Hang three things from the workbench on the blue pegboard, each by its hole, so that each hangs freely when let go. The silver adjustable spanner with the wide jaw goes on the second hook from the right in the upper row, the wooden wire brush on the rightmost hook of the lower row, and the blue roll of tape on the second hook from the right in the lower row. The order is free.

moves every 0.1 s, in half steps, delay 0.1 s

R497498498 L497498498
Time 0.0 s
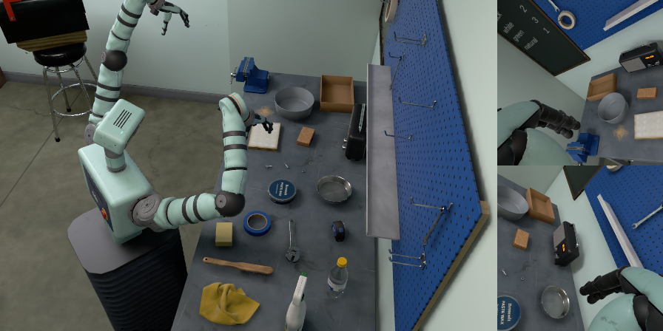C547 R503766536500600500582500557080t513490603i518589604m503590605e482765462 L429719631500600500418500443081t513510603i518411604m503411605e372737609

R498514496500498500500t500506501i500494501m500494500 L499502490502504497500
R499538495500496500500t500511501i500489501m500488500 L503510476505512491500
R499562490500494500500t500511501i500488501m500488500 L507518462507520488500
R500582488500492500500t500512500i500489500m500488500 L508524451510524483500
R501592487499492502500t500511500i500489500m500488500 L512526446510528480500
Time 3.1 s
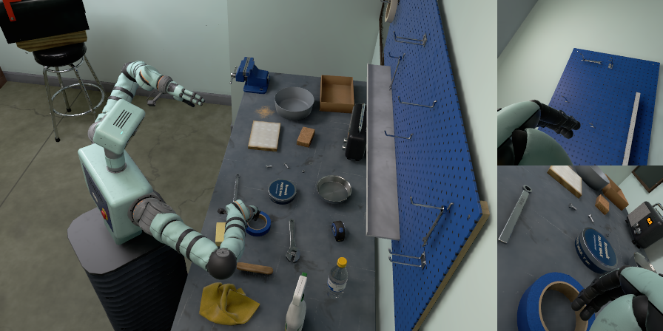C547 R497866518499600500558500581037t513515604i518565605m503564605e475798429 L450755566580560491459565565081t513510603i518411604m503410605e376776643

hold
R496494500 L496496500
R495494501 L495494501
L495496501
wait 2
R498500499
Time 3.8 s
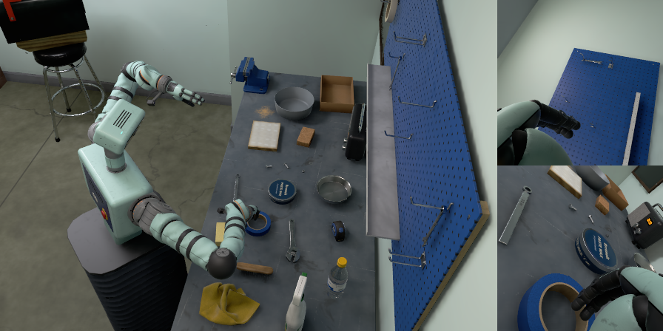C547 R497866518499600500558500581037t513515604i518565605m503564605e475798429 L450755566580560491459565565081t513510603i518411604m503410605e376776643

R498520496501498498500
R497540493499498497500
R499546495
R499544497
R497536498
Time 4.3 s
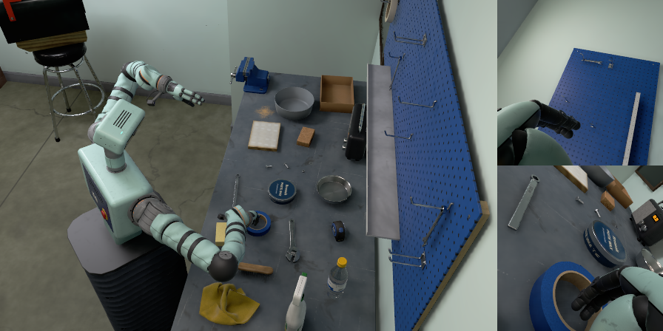C547 R497873517500600500557500582037t513515604i518565605m503564605e476802430 L450755566580560491459565565081t513510603i518411604m503410605e376776643

R497528498
R498514499
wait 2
Rt500502500i500498500m500498500
R497496501t500505500i500495500m500496500
Rm500496500
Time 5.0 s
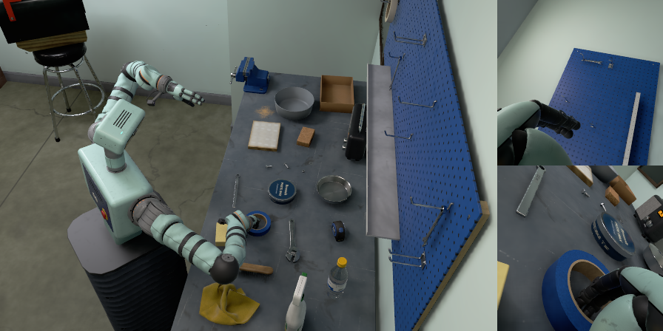C547 R497880517501600500558500582037t513515604i518564605m503564605e477807430 L450755566580560491459565565081t513510603i518411604m503410605e376776643

Ri500495500m500496500
Rt500503500i500496500m500496500
Rt500503500i500496500m500496500
Ri500495500m500496500
Rt500503500i500495500m500496500
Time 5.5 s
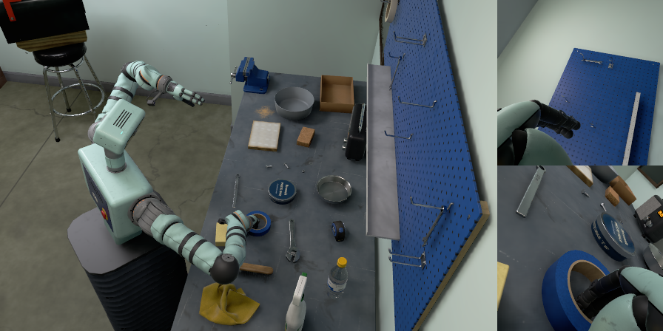C547 R497880517501600500558500582024t513520604i518557605m503558605e477807430 L450755566580560491459565565081t513510603i518411604m503410605e376776643

Rt499503500i500495500m500496500
Rt499503500i500495500m500496500
Rt500503500i500495500m500496500
Rt500504500i500498500m500495500
Rt501500500m499500500
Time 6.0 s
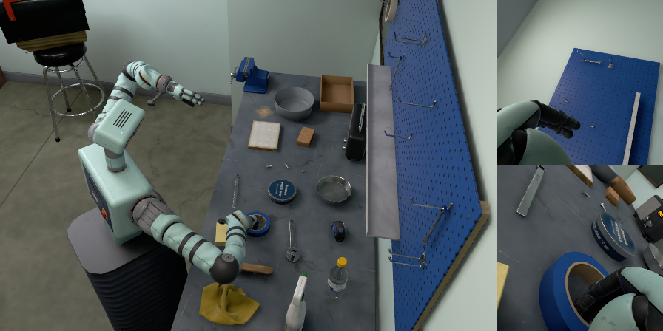C547 R497880517501600500558500582016t513523604i518552606m504553605e477807430 L450755566580560491459565565081t513510603i518411604m503410605e376776643

Rt501509498i500493498m500498499
Rt502518494i499488495m500495497
Rt502524490i499484493m501492496
Rt502523491
Rt502523491i499484494m501492497
Rm500492497
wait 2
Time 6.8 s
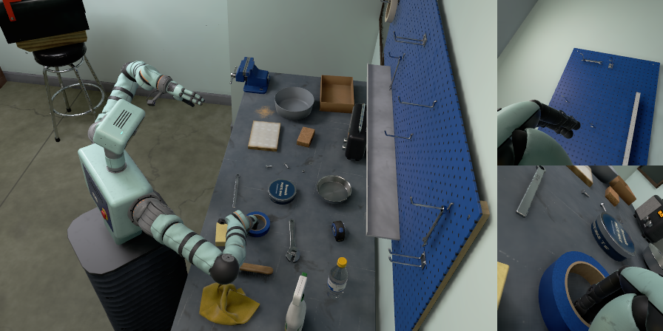C547 R497880517501600500558500582012t512525604i517549605m503551605e477807430 L450755566580560491459565565081t513510603i518411604m503410605e376776643

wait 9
R497494501 L496494500
R497484501e498492499 L494484499e498490499
R497470501e497484498 L494472499501500498500e492476498
R497458501e493476496 L492460498e489464495
R497452498501500498500e493470496 L494452499e490458494
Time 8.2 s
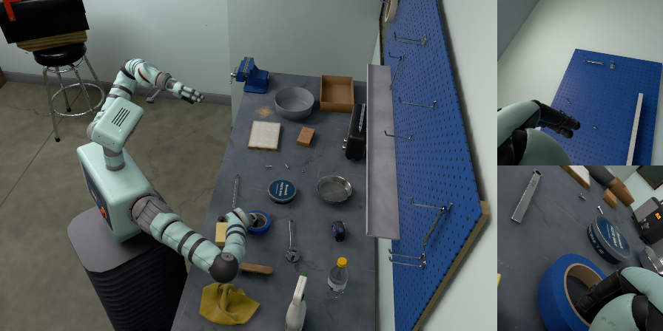C547 R497876517500600500558500582012t512526604i517549606m503551605e476805430 L450751566580559491460564565081t513510603i518411604m503410605e375773643

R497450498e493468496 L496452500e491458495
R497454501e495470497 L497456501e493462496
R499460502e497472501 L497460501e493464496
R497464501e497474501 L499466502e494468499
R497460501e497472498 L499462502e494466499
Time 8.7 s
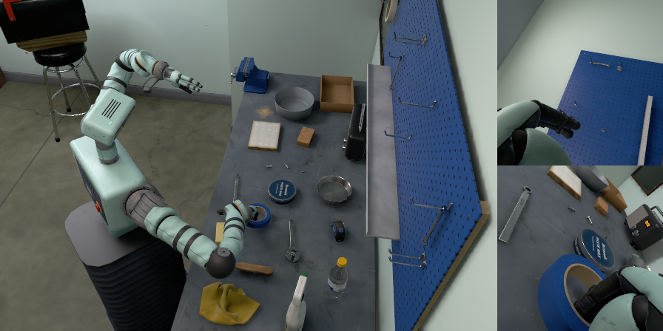C547 R497864517501600500558499582012t512526604i517549606m503551605e475796429 L449739565580559491459564565081t513510603i518411604m503410605e372761641

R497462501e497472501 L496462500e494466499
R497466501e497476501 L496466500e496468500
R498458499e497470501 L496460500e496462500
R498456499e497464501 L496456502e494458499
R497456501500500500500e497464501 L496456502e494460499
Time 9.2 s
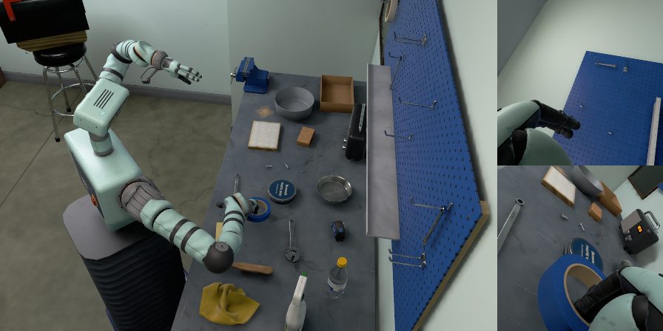C547 R497855517501600500558499582012t512526604i517549606m503551605e473787428 L450730565580559491460565565081t513510603i518411604m503410605e371751640

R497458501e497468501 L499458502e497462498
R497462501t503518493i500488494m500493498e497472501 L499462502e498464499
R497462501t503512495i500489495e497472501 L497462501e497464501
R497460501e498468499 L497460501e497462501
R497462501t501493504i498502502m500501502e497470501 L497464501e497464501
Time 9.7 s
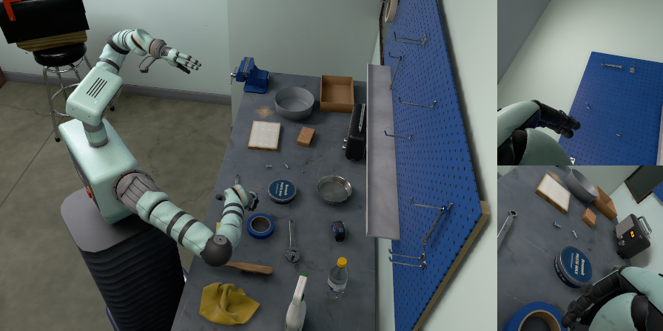C547 R497843517501600500558499582000t512540600i520539602m503544603e473778428 L450717566580559491460565565081t513510603i518411604m503410605e370740640

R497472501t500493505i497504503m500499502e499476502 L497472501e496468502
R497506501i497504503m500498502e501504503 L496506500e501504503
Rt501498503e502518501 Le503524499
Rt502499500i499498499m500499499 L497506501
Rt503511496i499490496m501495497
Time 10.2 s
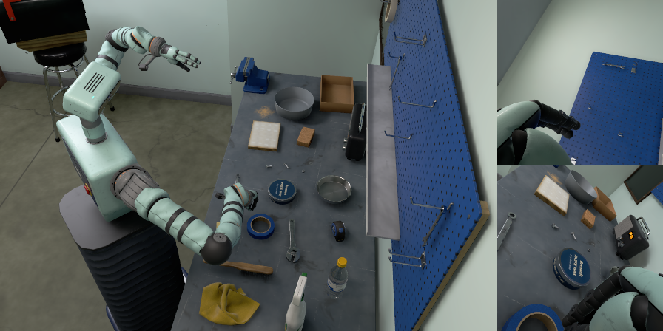C547 R497842517501600500558499582000t511536604i518543606m503543606e473776428 L450717566580559491459565565081t513510603i518411604m503410605e369737640

Rt504520491i499485493m501492496
R497500498t504520490
R500520493t503506496i500497498m500502499
R503540490499500502500t502486501i502514502m499513501
R509556489t502475502i502526502m499522501
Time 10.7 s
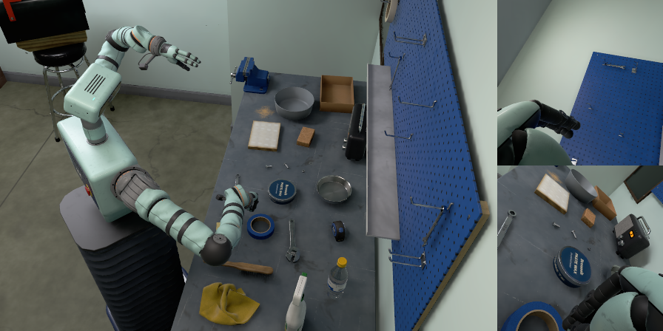C547 R498844516501600500558499582000t510539602i517541605m504543605e472777428 L450716566580559491460564565081t513510603i518411604m503410605e370737640

R512564488t501475502i501521501
R510564487t500484501i500514500m500512500
R505558489i500504499
R500550493
R498540496i500500499m500500499
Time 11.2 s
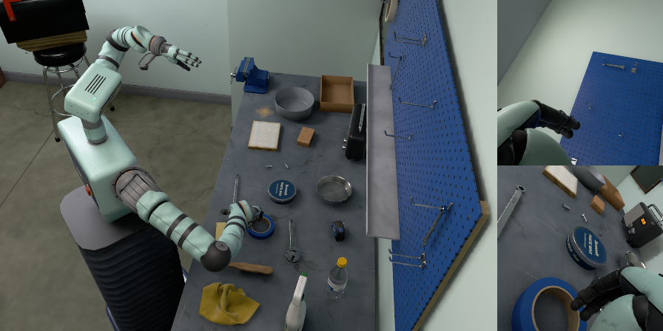C547 R501863513500600500558500582038t512514604i518565606m503565606e471787429 L450716566580559491459564565081t513510603i518411604m503410605e370737640

R498528499t501501500i499500499
R497518501
R497508501
hold
hold
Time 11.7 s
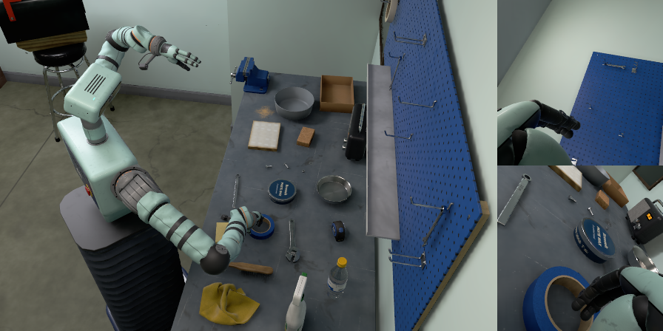C547 R501869513500600500557500582038t513514604i517565605m503564605e470792430 L450716566580559491459564565081t513510603i518411604m503410605e370737640

R497512501
R496526500
R496532500
R497532501
R498526499
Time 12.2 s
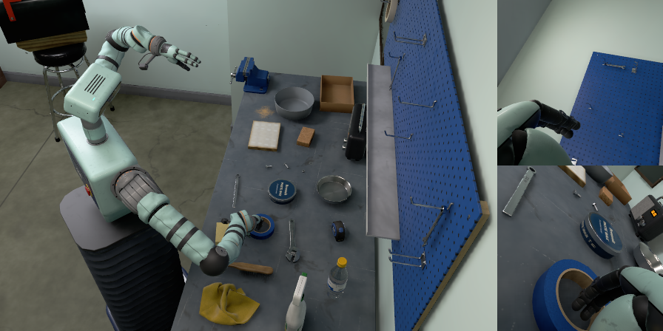C547 R500876513500600500558500582038t513514604i517565605m503564605e469796431 L450716566580559491459564565081t513510603i518411604m503410605e370737640

R498520499
R497510501500502500500
hold
hold
Rt500503500i500498500m500497500
Rt500505500i500496500m500495500
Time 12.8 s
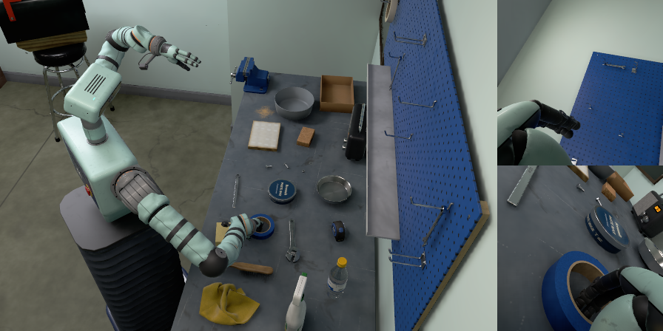C547 R500880513500600500558500581038t513514604i517565605m503564605e469800432 L450716566580559491459564565081t513510603i518411604m503410605e370737640

Ri500496500
Rt500504500i500496500m500495500
Rt500504500i500496500m500495500
Rt500504500i500496500m500495500
Rt500504500i500496500m500495500
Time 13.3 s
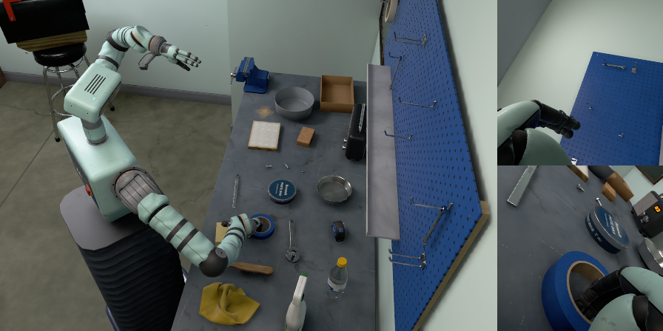C547 R500880513500600500558500581026t513520604i517559605m503558605e469800432 L450716566580559491459564565081t513510603i518411604m503410605e370737640

Rt500504500i500496500m500495500
Rt500504500i500496500m500495500
Rt500504500i500496500m500495500
Rt500504500i500496500m500495500
Rt500499500i500496500m501500500
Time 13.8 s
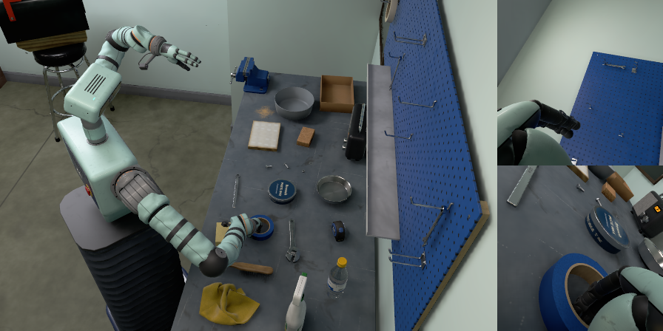C547 R501880513500600500558500581015t513525605i517554605m503552606e469800432 L450716566580559491459564565081t513510603i518411604m503410605e370737640

Rt500499500i500496500
Rt500502499i500499500m500498499
Rt501512497i500496498m500494498
Rt502521493i500491496m500492497
Rt502526490i499486494m500491496
Rm500490496
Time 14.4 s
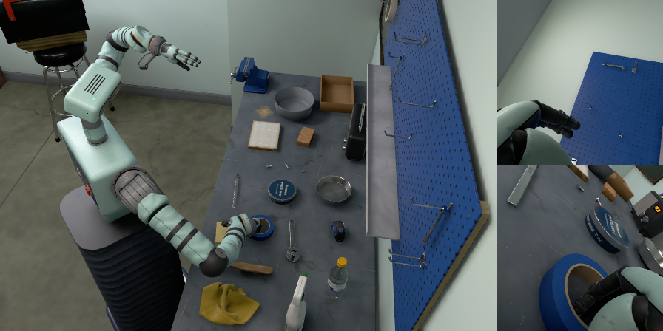C547 R500880513500600500558500581011t513526604i518550605m503550606e469800432 L450716566580559491459564565081t513510603i518411604m503410605e370737640

hold
hold
hold
hold
hold
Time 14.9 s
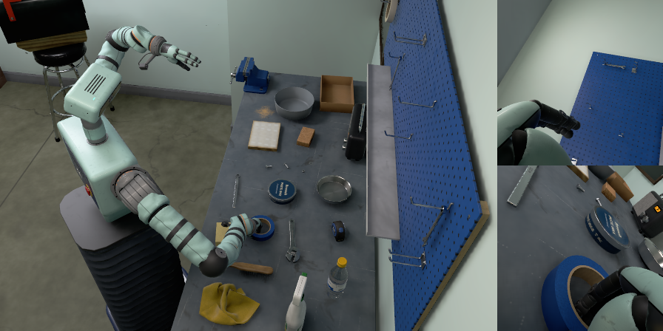C547 R500880513500600500558500581010t513527604i516550605m502550606e469800432 L450716566580559491459564565081t513510603i518411604m503410605e370737640

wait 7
R498492499t501523490m502490495 L496492500
R498480499e489500495 L496482500e498484499
R497470501e480500495 L496472500e497474501
R497472501e482498496 L495472501e497474501
Re485506498 L495488501e497488501
hold
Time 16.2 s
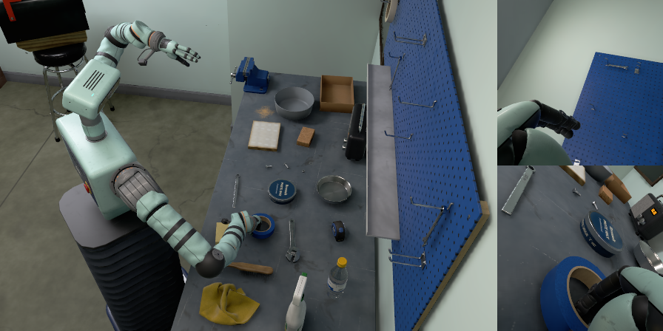C547 R501875513500600500558500581010t513527604i516550605m504550606e466799431 L450711566580559491460565565081t513510603i518411604m503410605e369732640

hold
hold
Rt500522491
R498490499
R498468499501500498500
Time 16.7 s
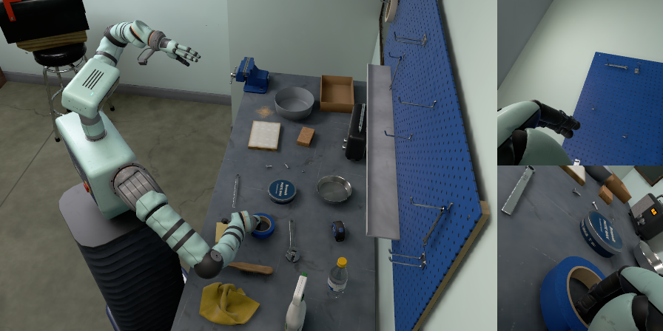C547 R501875513500600500558500581010t513528604i516550605m504550606e465800431 L450711566580559491459564565081t513510603i518411604m503410605e369732640

R500444500
R508424498500500496500
R521414496499500490500
R536414494500500484500
R549418492501498479500
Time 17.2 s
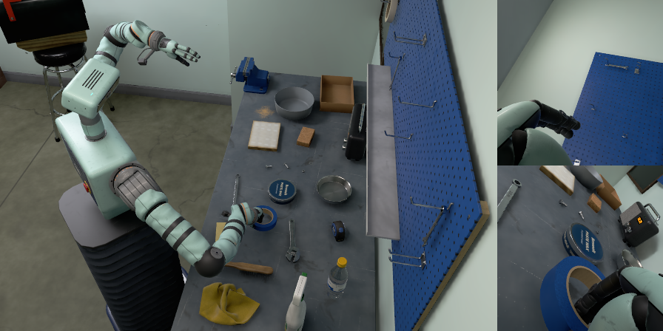C547 R504860512504600500558498581010t513527604i516550605m504550606e467791428 L450711566580559491459564565081t513510603i518411604m503410605e369732640

R554420493498498476500
R556422492498500476500
R557422490499502474500
R556422489499502474500
R552422492499500474500
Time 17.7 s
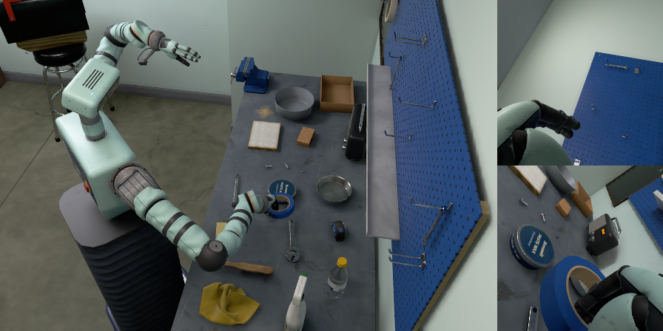C547 R520839510526597499556486582010t513528604i516550605m504550606e469780425 L450711566580559491459564565081t513510603i518411604m503410605e369732640

R550420491498500473500
R551420489498502473500
R550420491499502474500
R547418491499502474500
R548416490498502473500
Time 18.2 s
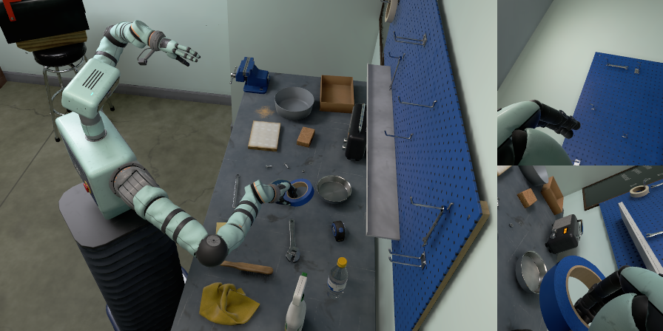C547 R535818507548588497552474581010t513528604i516550605m504550606e470772425 L450711566580559491459564565081t513510603i518411604m503410605e369732640

R547418489498504473500
R544416489498504473500
R544416489498504473500
R544414489498502473500i501486494m500488494
R542416488498502473500
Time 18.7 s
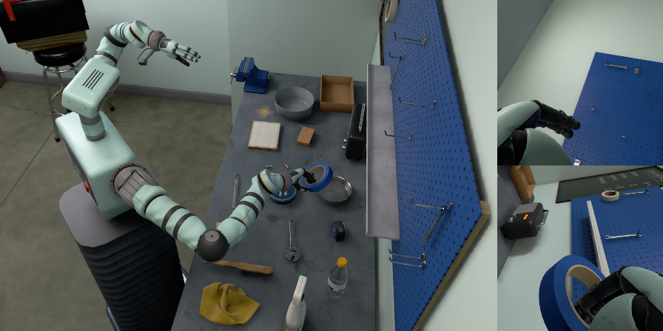C547 R548797504566575494547464581010t512528604i516550605m504550606e471766425 L450711566580559491459564565081t513510603i518411604m503410605e369732640

R541414487499504471500
R538412488499506471500
R536414487499506471500i499488496
R536412487499504471500
R534412486499504471500
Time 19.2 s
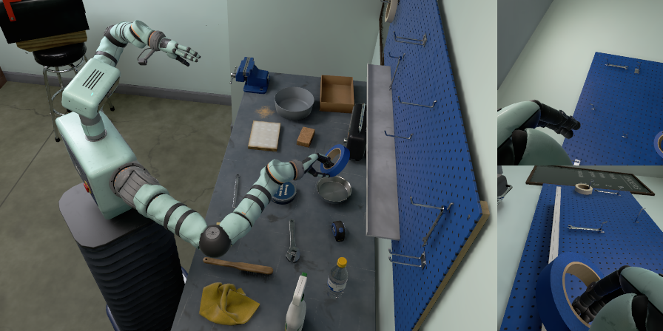C547 R563772500584553490539454580010t511527604i519549605m504551606e472764427 L450711566580559491459564565081t513510603i518411604m503410605e369732640

R532412486499506471500t503522492i498488495
R532412486499508471500
R534418486499506471500
R541430487499506471500t504523491
R552452487498504473500
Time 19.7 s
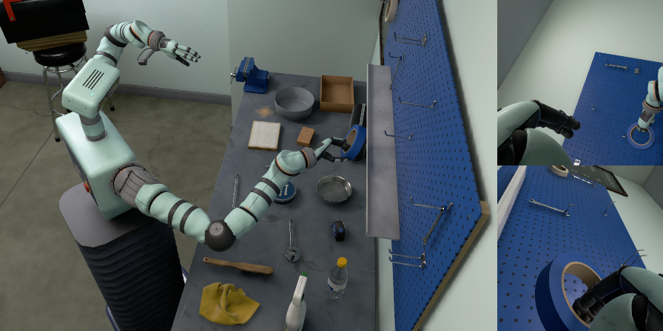C547 R574748496594530485530446579010t511527604i517549605m504551606e476764432 L450711566580559491459564565081t513510603i518411604m503410605e369732640

R562474486497502475500
R561490488497500477500
R556498489497500482500t505523491
R550500491498500487500
R545500492500500493500
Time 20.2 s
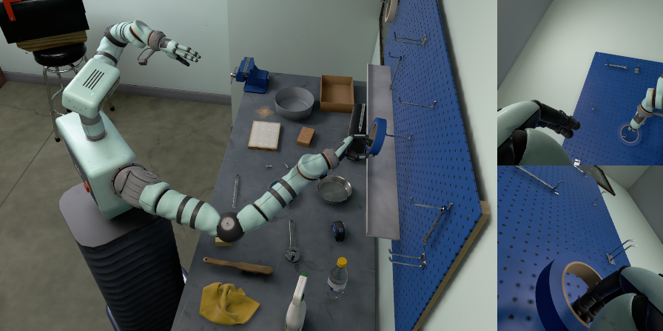C547 R591741492598509482520443580010t511527604i517549605m504550606e483770444 L450711566580559491459564565081t513510603i518411604m503410605e369732640

R542500493500500493500
R539502493
R527512498499500497500
R512522500499502497500
R503526499
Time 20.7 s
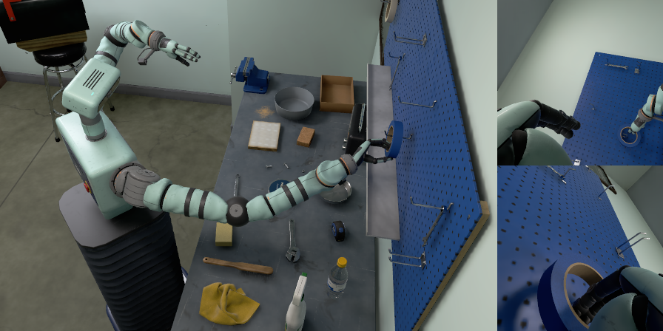C547 R602743490598504483516443580010t513526604i517549605m504550605e487771458 L450711566580559491459564565081t513510603i518411604m503410605e369732640

R497524498t503518494i500491497m500491496
R494512499500500500500t501506499i500497499m500497499
Rt500499500i500501500m500501500
Rt500499500m500501500
Rt500499500i500502500m500502500
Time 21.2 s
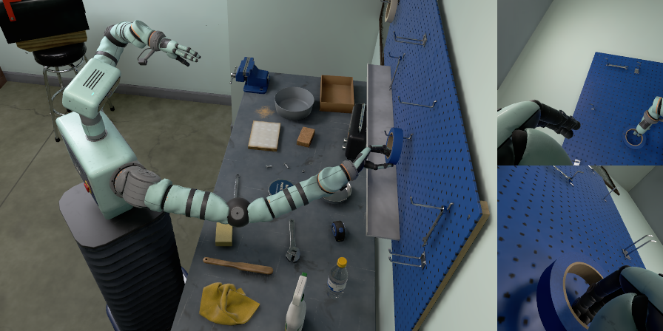C547 R604749489598503482517443581012t513525605i518549605m505550606e487775460 L450711566580559491459564565081t513510603i518411604m503410605e369732640

Rt500499500i500503500m500502500
Rt500495499i500506500m500507499
Rt500490499i500511500m500511499
Rt500490500i500512501m499512500
Rt500493500i500509500
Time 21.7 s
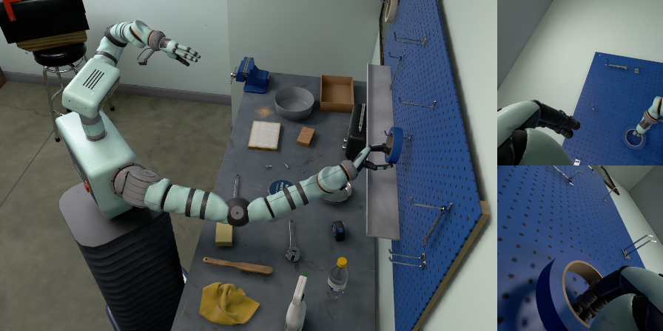C547 R604749490598503482517443580021t513521605i518554605m505555605e487775460 L450711566580559491459564565081t513510603i518411604m503410605e369732640

Ri500505500
hold
hold
hold
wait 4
R492494502
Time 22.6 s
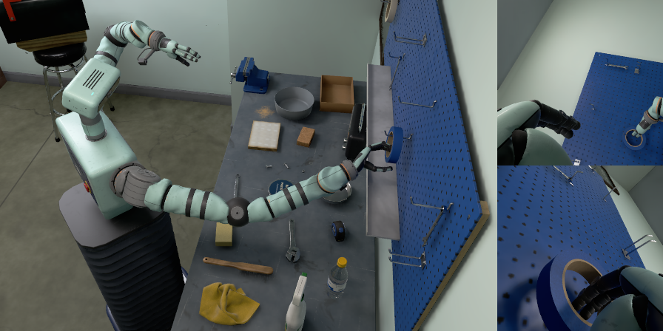C547 R604749489598503482517443580040t513513604i518565605m504565606e487775460 L450711566580559491459564565081t513510603i518411604m503410605e369732640

hold
hold
hold
R469494505
R443494510t500503500i500497500m500497500
R427498512502500501500t500504500i500498500m500498500
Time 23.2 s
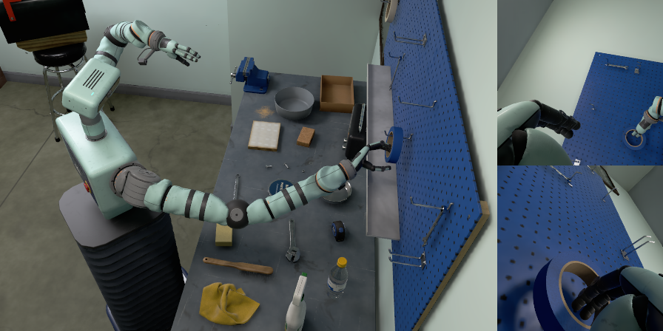C547 R601749490598503482517443580040t513513604i518565605m504565606e486777457 L450711566580559491459564565081t513510603i518411604m503410605e369732640

R425510515502502504500t501512498i500493499m500496499
R436536517510506511500t500502500i500499500m500499500
R454564519517510518500t501509498i500494499m500496499
R465582519519512523500t499496501i500501501m500500501e481558507
R471588517519512526500m500501500
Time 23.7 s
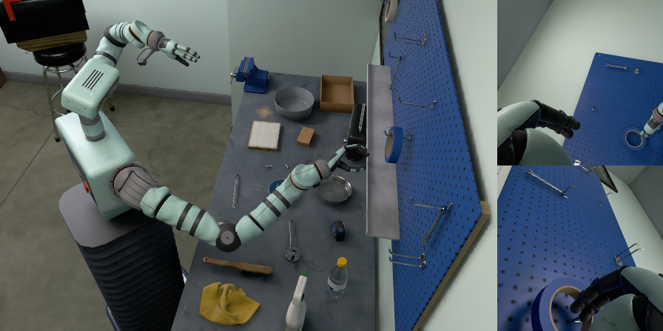C547 R585757494597513479525439575028t513520604i518561605m504562605e480790447 L450711566580559491460564565081t513510603i518411604m503410605e369732640

R473588514519514526500
R469586512521514527500m500501500
R468584511521514527500t500499500i500501500
R469584509518514528500
R470582507518514528500
